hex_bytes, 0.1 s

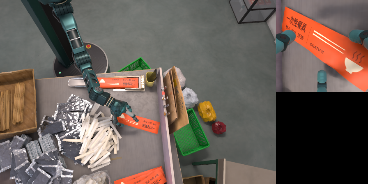R 4 1069 280, 56 78 -29, -69 63 36, 95, tips 0 -56 152, 49 28 152, -48 28 153. Camera 1862, 5 92 38, 100 -5 0

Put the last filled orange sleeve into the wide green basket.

7FB81A81D8008008005AA800800800800800800800800800
